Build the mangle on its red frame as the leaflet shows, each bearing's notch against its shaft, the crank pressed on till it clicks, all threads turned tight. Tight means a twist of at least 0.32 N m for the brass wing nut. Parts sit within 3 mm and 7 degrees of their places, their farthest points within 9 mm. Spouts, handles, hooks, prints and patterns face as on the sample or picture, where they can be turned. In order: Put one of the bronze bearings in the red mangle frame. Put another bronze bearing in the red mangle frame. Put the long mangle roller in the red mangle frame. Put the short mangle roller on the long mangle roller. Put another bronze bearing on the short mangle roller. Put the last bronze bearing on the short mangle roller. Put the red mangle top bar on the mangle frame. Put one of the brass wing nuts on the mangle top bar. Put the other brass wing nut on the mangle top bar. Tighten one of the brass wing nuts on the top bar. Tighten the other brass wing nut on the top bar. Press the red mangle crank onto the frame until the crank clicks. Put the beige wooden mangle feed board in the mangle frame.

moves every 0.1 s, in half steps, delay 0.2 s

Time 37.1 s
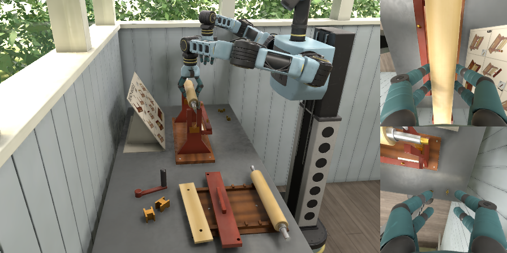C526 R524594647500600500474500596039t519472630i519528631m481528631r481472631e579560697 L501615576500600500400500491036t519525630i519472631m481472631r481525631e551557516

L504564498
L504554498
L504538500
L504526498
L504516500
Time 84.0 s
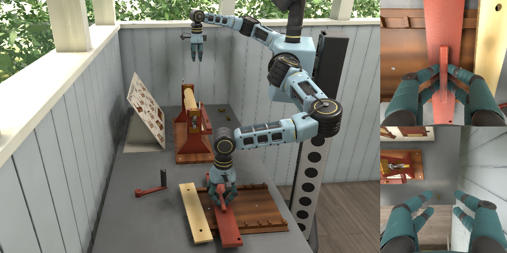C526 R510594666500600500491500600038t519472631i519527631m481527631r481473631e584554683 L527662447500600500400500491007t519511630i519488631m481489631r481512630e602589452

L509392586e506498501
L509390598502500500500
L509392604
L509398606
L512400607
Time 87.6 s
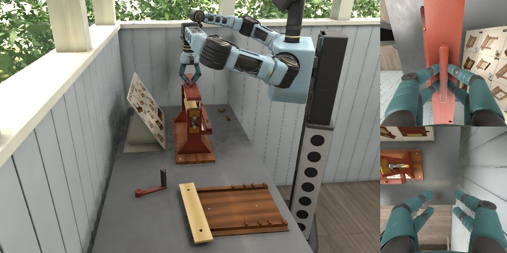C526 R510594666500600500491500600038t519472631i519527631m481527631r481473631e584554683 L501600576500600500400500491007t519512630i519489631m481489631r481512630e524553503

L506506497
L504506498
L504506498
L504506498
L504506500
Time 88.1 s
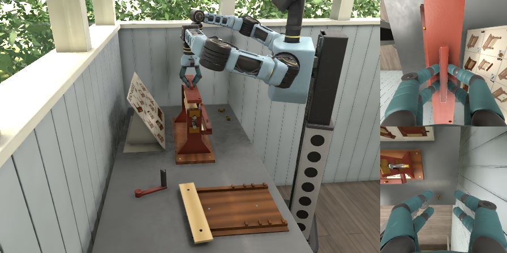C526 R510594666500600500491500600038t519472631i519527631m481527631r481473631e584554683 L502602576500600501400500491007t519512630i519489631m481489631r481512630e524554502

L504506500
L504506500
L504506500
L504506498
L504506498
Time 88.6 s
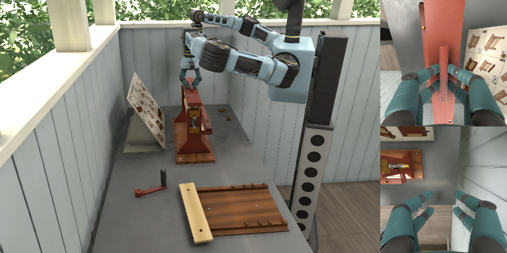C526 R510594666500600500491500600038t519472631i519527631m481527631r481473631e584554683 L502605576500600501400500491007t519512630i519489631m481489631r481512630e523555502

L502506498
L502506500
L502506500
L504504500t500472483i500541465
L504502500
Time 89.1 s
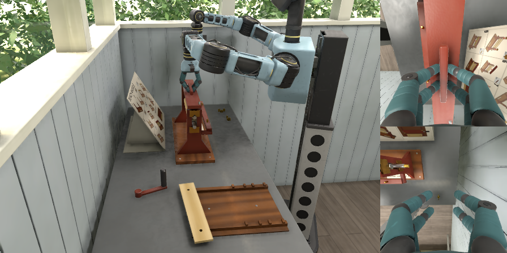C526 R510594666500600500491500600038t519472631i519527631m481527631r481473631e584554683 L502608576500600501400501491007t519512630i519489631m481489631r481512630e523556502

hold
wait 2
L504498498t500478489i500534476m500535477r500467479
L504496498t500492497i500513494m500513494r500488495
Lt500501500i500499500m500499500r500501500
Lt500503500i500497500m500497500r500503500
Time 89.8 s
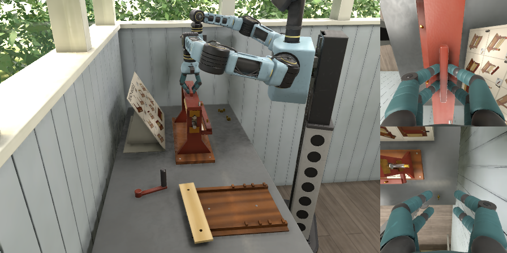C526 R510594666500600500491500600038t519472631i519527631m481527631r481473631e584554683 L502610576500600501400500491007t519512630i519489630m481489631r481512631e523557502

Lt500504500i500495500m500495500r500504500
L502496500t500507500i500492500m500492500r500507500
L502486500i500494500
L504474504t500499500i500501500m500501500r500499500
L522462520500498500500i500503500m500503500r500497500
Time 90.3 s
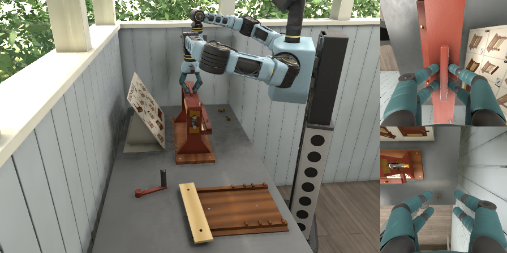C526 R511594666500600500491500600038t519472631i519527631m481527631r481473631e584554683 L502609576500600501400500491018t519517631i519483631m481483631r481517631e523557502

L543460540500494500500
L568472567500490500500
L586492585500488500500
L595510596500488500500
L599524600500486500500
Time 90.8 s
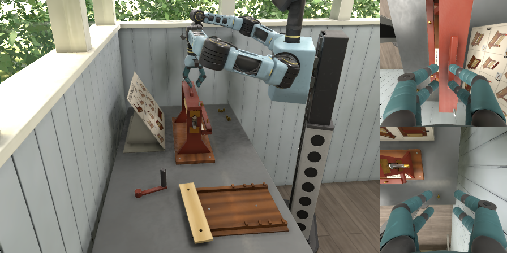C526 R511594666500600500491500600038t519472631i519527631m481527631r481473631e584554683 L508603582500600501401500488017t519517631i519483631m481483631r481517631e523553506

L597540596500486500500e504496596
L595552594502486500500
L590568589502486500500
L585580583502484498500
L576594574502486498500
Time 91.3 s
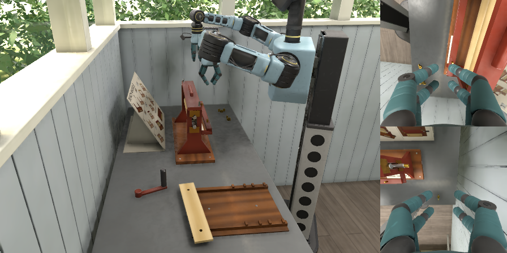C526 R511594666500600500491500600038t519472631i519527631m481527631r481473631e584554683 L527609602500600500402499479017t519516631i519483631m481483631r481517631e523552526

L570604567502486500500
L563612562502486500500
L561616558502486500500
L556618556502488500500
L556618552502488502500
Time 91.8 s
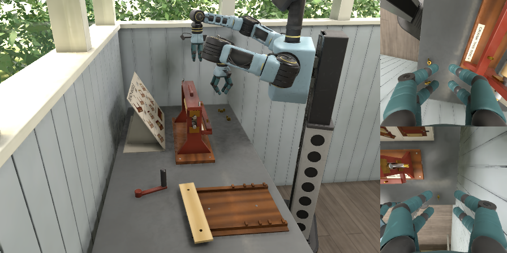C526 R511594667500600500491500600038t519472631i519527631m481527631r481473631e584554683 L543628619500600499405500468017t519516631i519483631m481483631r481517631e527559545

L549608545502490502500
L538596536502490502500
L525576523
L513558511
L504534502
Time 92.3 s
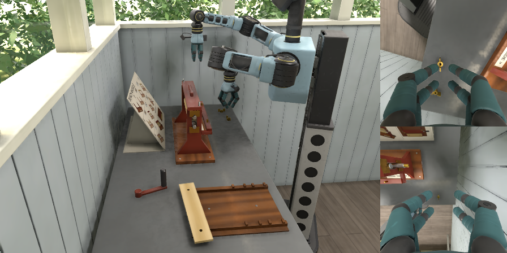C526 R511594667500600500491500600038t519472631i519527631m481527631r481473631e584554683 L554652629500600499408500460017t519516631i519483631m481483631r481517631e534572560

L502516498
hold
hold
hold
hold
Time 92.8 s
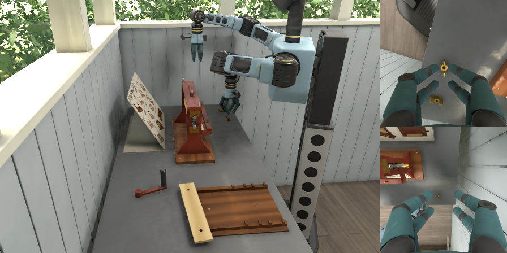C526 R511594666500600500491500600038t519472631i519527631m481527631r481473631e584554683 L555659631500600500409500459017t519516631i519483631m481483631r481517631e536576562

hold
L500498496
hold
hold
L502500496
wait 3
L500510498
L500520498
L502534500e506530503
L500540500e506542501
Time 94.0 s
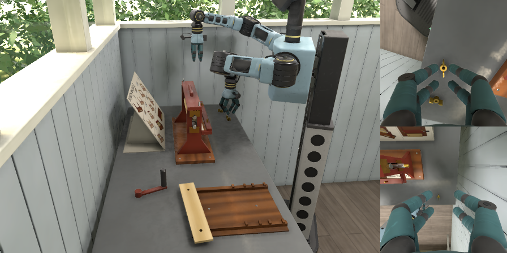C526 R511594666500600500491500600038t519472631i519527631m481527631r481473631e584554683 L555660631500600500409500459017t519516631i519483631m481483631r481517631e536576562

L502540498e504542496
L502534498502500500500t500496500i500504500m500505500r500495500e504532500
L502522498
L502512498t500496500i500505500m500505500r500495500
Lt500496500i500505500m500505500r500495500
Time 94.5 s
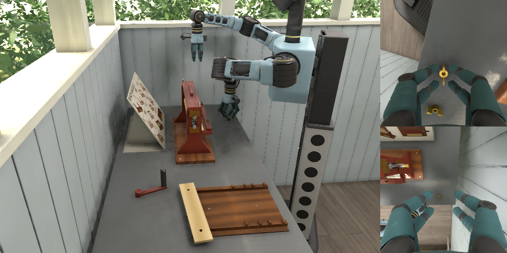C526 R511594667500600500491500600038t519472631i519527631m481527631r481473631e584555683 L555668631500600500409500459015t519516631i519484631m481484631r481516631e537583562

Lt500496500i500505500m500505500r500495500
Lt500496500i500505500m500505500r500495500
Lt500496500i500505500m500506500r500495500
Lt500495498i500508497m500509496r500491496
Lt500484491i500524485m500526484r500474484
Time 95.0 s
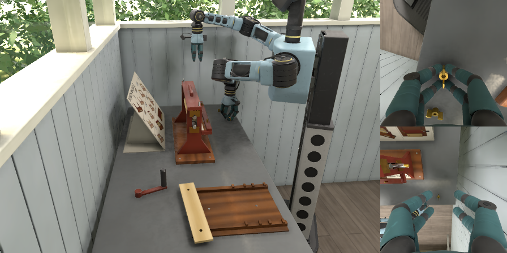C526 R511594666500600500491500600038t519472631i519527631m481527631r481473631e584554683 L555669631500600500409500459002t519509631i519491631m481491632r481509632e537584562

Lt500475483i500537470m500538469r500462469
Lt500473481i500540466m500541464r500459464
Li500539467m500540465r500460465
hold
hold
